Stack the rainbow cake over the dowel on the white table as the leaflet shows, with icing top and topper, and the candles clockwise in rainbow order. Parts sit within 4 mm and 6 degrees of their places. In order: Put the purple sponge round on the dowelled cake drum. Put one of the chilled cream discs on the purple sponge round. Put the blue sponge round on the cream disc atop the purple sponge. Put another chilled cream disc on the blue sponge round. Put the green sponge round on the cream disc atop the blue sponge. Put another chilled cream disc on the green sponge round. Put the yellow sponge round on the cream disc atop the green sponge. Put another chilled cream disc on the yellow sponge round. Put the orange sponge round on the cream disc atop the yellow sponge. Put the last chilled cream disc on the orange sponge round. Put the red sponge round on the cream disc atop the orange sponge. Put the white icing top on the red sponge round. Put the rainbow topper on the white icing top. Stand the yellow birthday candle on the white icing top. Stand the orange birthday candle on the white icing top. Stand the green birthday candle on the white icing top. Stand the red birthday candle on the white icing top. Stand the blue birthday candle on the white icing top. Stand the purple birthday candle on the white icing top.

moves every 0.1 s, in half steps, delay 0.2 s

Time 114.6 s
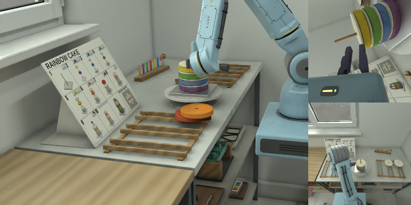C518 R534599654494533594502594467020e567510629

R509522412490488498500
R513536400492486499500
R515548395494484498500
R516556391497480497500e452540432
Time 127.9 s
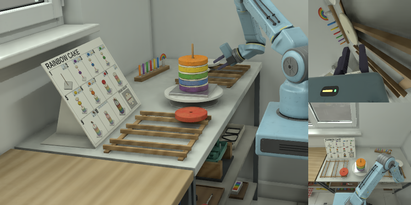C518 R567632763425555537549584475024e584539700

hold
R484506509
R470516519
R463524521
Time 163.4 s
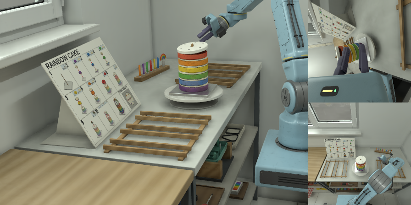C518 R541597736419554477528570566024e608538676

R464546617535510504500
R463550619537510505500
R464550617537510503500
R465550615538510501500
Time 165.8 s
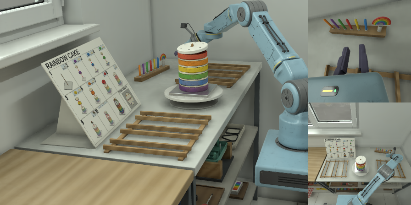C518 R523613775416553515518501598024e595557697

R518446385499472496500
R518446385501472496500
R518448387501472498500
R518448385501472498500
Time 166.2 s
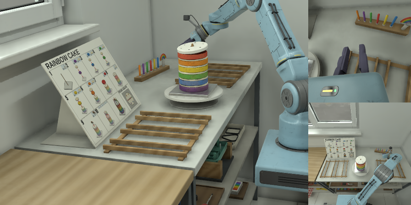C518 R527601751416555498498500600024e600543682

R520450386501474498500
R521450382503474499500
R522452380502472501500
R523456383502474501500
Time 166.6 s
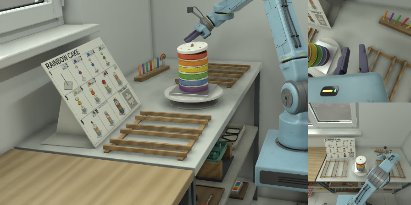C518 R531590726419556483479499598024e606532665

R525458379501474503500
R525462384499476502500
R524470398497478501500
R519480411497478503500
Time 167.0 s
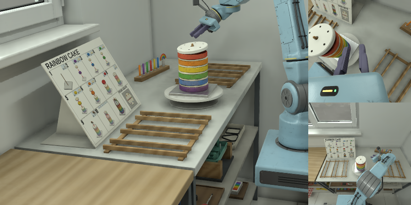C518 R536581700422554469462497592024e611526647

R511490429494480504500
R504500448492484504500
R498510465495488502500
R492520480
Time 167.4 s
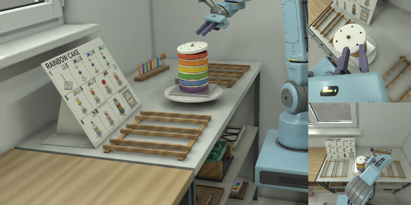C518 R539578685425552458450499587024e614524639

R491526488
R495524496
R498520499
R499514502
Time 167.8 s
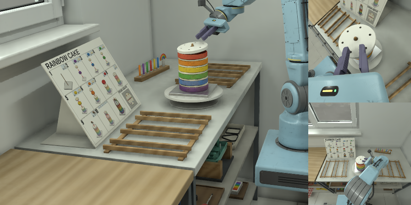C518 R537583681427550454447499585024e613524640

R500512500
R502510501
R502508501
hold
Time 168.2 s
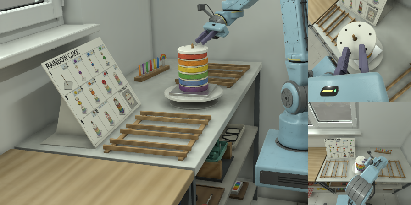C518 R538586681427550454447499585024e612524641

hold
hold
R502490501
R505478504
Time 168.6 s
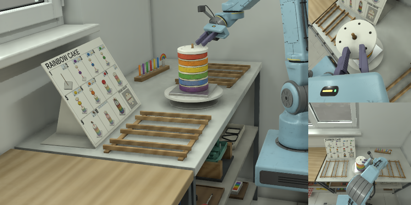C518 R538586681427550454447500585024e612524641

R514468509
R519464518
R515468535501504498500
R505480555501510496500
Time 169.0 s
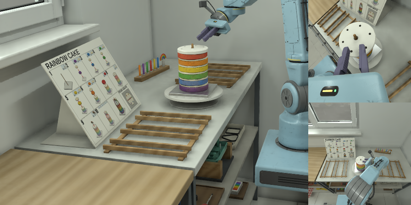C518 R540580683427551455447499585024e614524640

R497494578501514496500
R490504597500518494500
R481522610499522496500
R472534613499524497500e484526584
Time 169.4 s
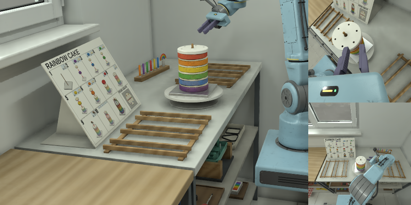C518 R540578703424554464458501591024e612526648

R468542616499524497500
R470546617499526497500
R469550614498528499500
R470552617498528499500
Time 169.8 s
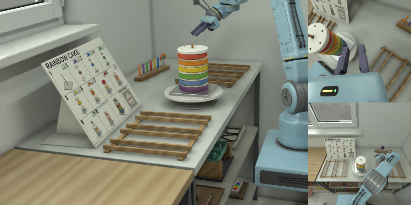C518 R534588728420555478475503597024e607533667

R471552615500528500500
R472552613500530500500
R473556616499530502500
R474556614501528504500
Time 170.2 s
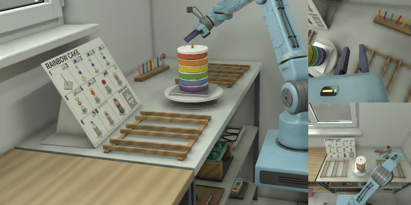C518 R528598751417556492493504600024e601543683

R477558615502530505500
R477560615504530506500
R478562613505530504500
R481564612506530506500
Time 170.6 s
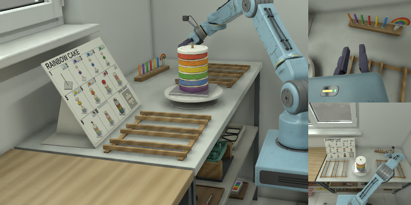C518 R523612778416553512517503599024e594558698

R481558599506530506500
R483552587506528506500
R481538563506522506500
R485532546505518504500
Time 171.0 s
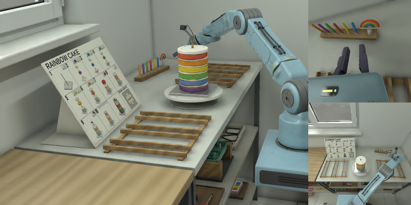C518 R519623797418549529534501594024e588576708

R492514523
R497504508
R499500502499502502500
hold
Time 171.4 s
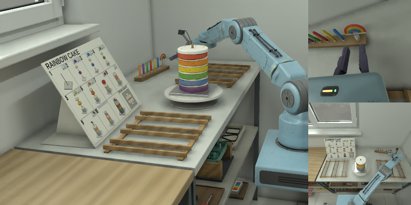C518 R518627803420547537541499591024e586582710

R497502501
R485510507
R469522516
R461526520
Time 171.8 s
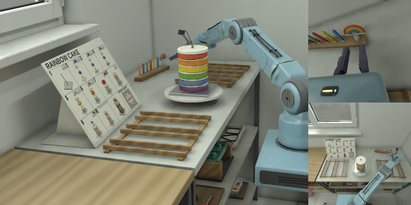C518 R515629804420547537542500591024e585584711

R463524519
R469518514
R474516512
R481510506
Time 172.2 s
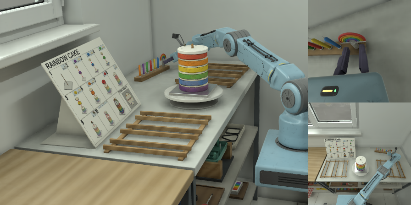C518 R507634808420547537542500591024e579598714

R489508502
R494500500
hold
hold
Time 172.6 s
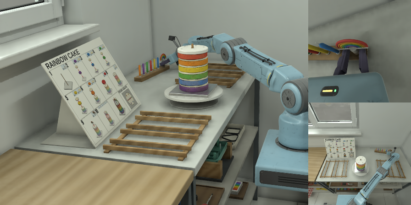C518 R505635808420547537542500591024e578603715

R500500500500500500487
hold
hold
hold
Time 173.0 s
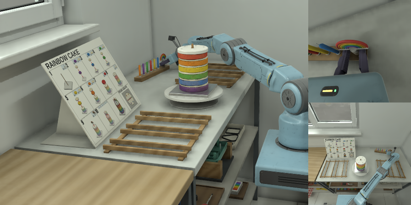C518 R505635808420547537542500591014e578604715

R500500500500500500495
hold
hold
hold
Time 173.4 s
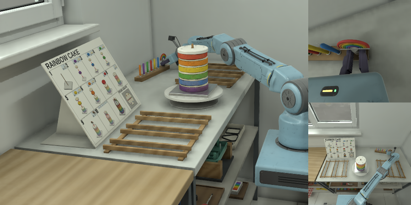C518 R505635808420547537542500591014e578604715

hold
hold
R500494500
R502486501
R503476499
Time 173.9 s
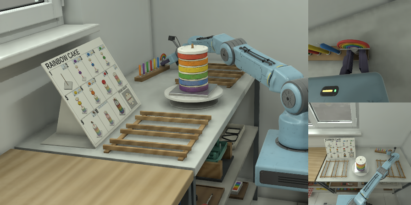C518 R505635808420547537542500591014e578604715

R501468496
R507458481497500497500
R516452463494498494500
R520446444493496495500
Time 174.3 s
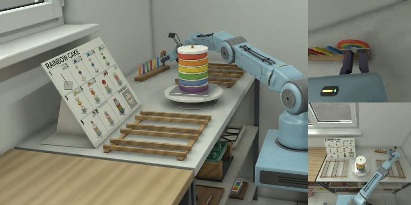C518 R506628807420548536542500591014e578597713

R523448432493494495500e523384455
R522448416494494494500e526386446
R521452406492494493500e524390434
R519456394491494495500
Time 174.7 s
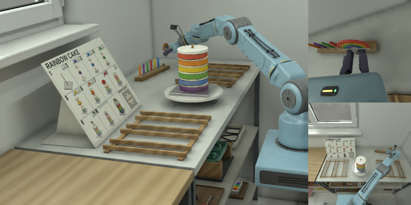C518 R510617795421552532539503592014e582571703

R519456388493494495500
R521456384497494497500
R521458384497494497500
R521458384496494499500
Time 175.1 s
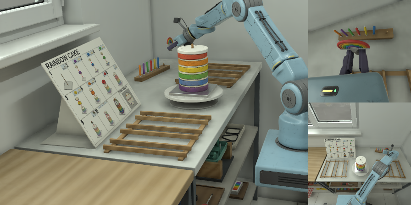C518 R515607771421556527536506593014e588549685

R518458385498494499500
R521458382500494500500
R520456382502496501500
R519458383504496501500
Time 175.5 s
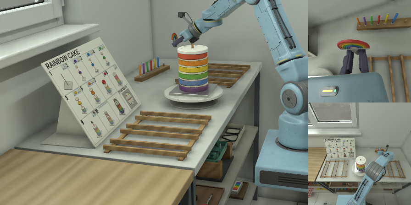C518 R520598746421556523532507594014e596534665

R520460386503496503500
R520460386503496503500
R519460383503496503500
R518462381504496506500
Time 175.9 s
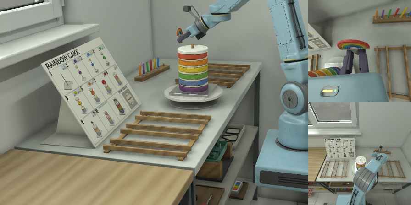C518 R525588717419554522529505595014e607525644

R520466382506496506500
R518472385506496506500
R515482401505496504500
R512492419504496501500
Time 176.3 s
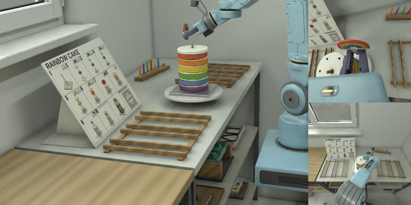C518 R528581694416549522527502596014e621522623

R508500437504496501500
R504504459
R501502481
R499500496500498500500
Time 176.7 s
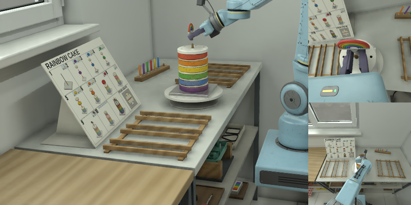C518 R531579677414547522524500597014e628523613

R499500502
hold
R501502503
R501508503501498498500
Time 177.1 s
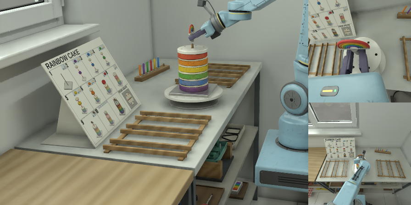C518 R531580676414547521524500597014e628523613

R501514503501496498500
R501516503
R502516501
R500518500
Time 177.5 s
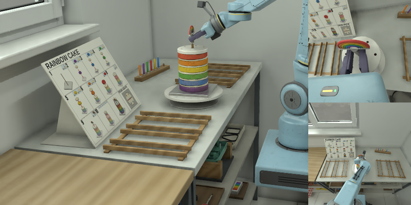C518 R531582677414548520522499598014e627523615

R499520502
R499514502
R500506500500500500510
R500502500
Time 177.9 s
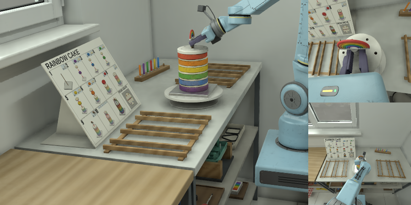C518 R531586677414548519522499598014e626523616

hold
hold
R499500502
R501500504
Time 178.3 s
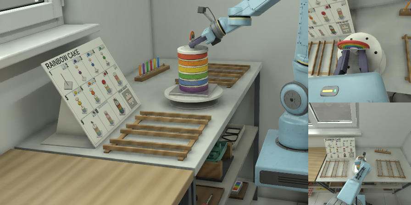C518 R531586677414548519522499598024e626523616

R502500507
hold
hold
hold
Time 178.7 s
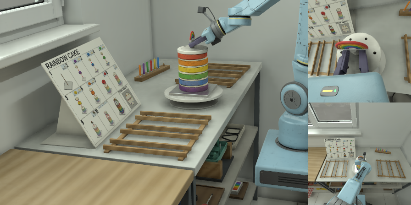C518 R531586678414548519522499598024e626523617

R508496496
R517490493
R526484492
R531482496501500498491
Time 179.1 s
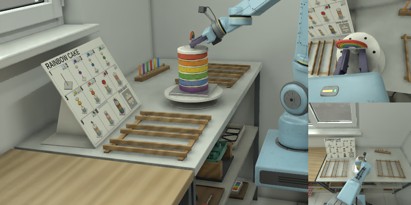C518 R533585677414548520522499598024e627523615

R534474519503502497500e511504474
R530468547506508496500
R516470574504512495500
R497472590500512494500
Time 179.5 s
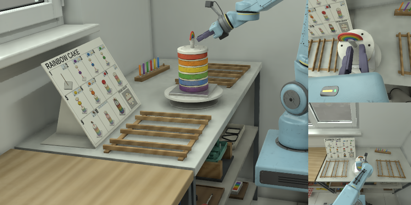C518 R540578683416549524525496597015e630524610

R472472607499510496500
R453474606498508499500
R433484603496504499500
R419492594496498499500
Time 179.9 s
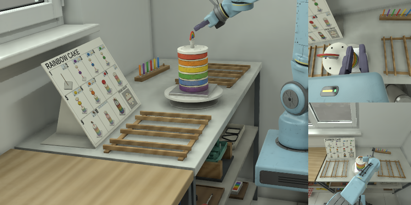C518 R533573706419552529532497595015e620522624

R413502588496496499500
R415512586496496499500
R422526593
R432538599497500497500
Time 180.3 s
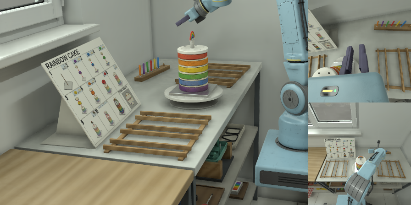C518 R517574723420554525529499596015e605526646

R451548599498502495500
R466558598498504495500
R480566601496506494500
R489570600496508494500
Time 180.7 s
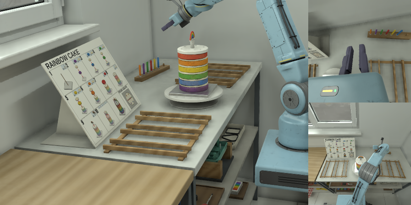C518 R506586748423559525531500595015e590536667

R497576601498508493500
R501578596500508494500e475568576
R505578591499510496500
R507576586499510496500
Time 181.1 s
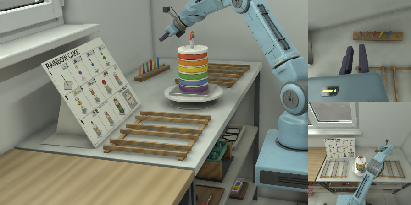C518 R505603770428563529537500593015e582551684

R504568570499506497500
R499556555500504500500
R494542540500504500500
R491528524
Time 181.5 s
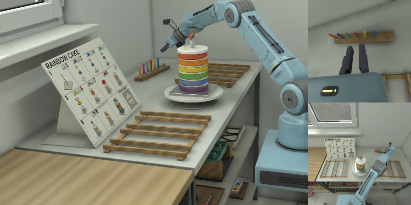C518 R506617784430565531541500591015e578566696

R494514511502502501500
hold
R499498497
hold
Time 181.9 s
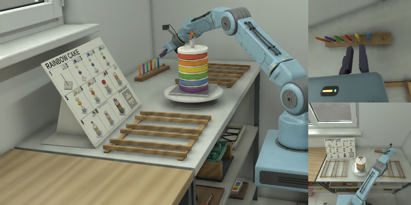C518 R505619786431564532542499591015e576570698

hold
hold
R488512509
R477524515
R470532517
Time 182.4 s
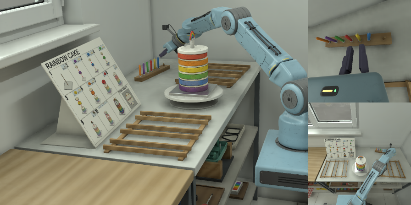C518 R504620787431564533542499591015e576571699

R469528514
R472526513
R479522511
R485512505
